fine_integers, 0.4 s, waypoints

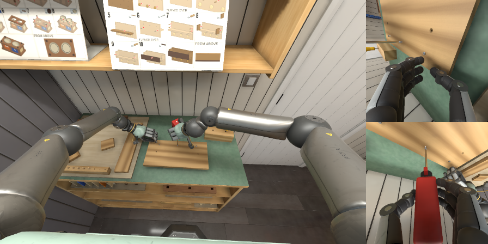R 600 53 1065, 54 36 -76, -58 82 -2, 35, tips 0 -27 144, 23 26 146, 0 26 146, -23 26 146. L 635 214 928, 4 -70 -71, -4 71 -70, 13, tips 0 15 144, 23 -15 146, 0 -15 147, -23 -15 146. Base. Head 2 47. Camera 135 4 1641, 68 3 -73, 4 -100 0
59987,5321,106476,-7530,23354,2485,3508,0,-2680,14444,2303,2631,14594,0,2598,14627,-2303,2578,14597,63473,21368,92799,-883,28874,-11806,1285,0,1534,14437,2303,-1489,14648,0,-1520,14690,-2303,-1508,14636,0,0,0,403,8200

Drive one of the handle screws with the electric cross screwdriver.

60063,5388,105894,-7563,23310,2526,2056,0,1333,12288,2303,216,13752,0,65,13678,-2303,238,13764,63242,21389,92245,-807,28853,-11772,2740,0,3134,14837,2303,-1475,14710,0,-1623,14709,-2303,-1495,14684,13,-18,0,378,8202
